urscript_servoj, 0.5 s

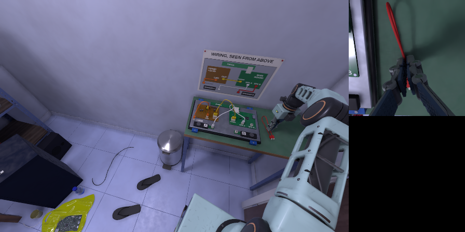R joints 11 74 10 46 -12 62 -36, 696 -86 34, -2 -2 -100, 56 -83 0, 3. Torso joints 429. Base. Camera -14 174 739, 54 32 -78, 51 -86 0
servoj([0.1891, 1.2853, 0.1799, 0.8006, -0.2181, 1.0893, -0.6256])
rq_move(250)
set_torso([0.429])
set_base([0.000, 0.000, 0.0000])

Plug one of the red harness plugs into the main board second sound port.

servoj([0.1988, 1.1866, 0.1849, 0.9147, -0.2391, 1.0236, -0.6764])
rq_move(254)
